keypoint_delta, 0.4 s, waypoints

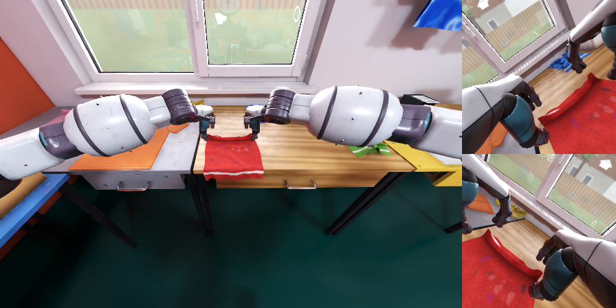R 89 391 589, -6 97 23, -20 -24 95, 57, tips 22 19 153, 30 96 155, 6 97 155. L -103 390 590, 4 97 24, -19 24 -95, 56, tips 22 -19 153, 30 -96 154, 6 -96 154. Base. Head 0 42. Camera 1220, 0 67 74, 100 0 0

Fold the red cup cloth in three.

R519508303486491591495432575t500499500i500501500m500500500 L512512305516485597506437567t500500500i500500500m500500500 B500500500
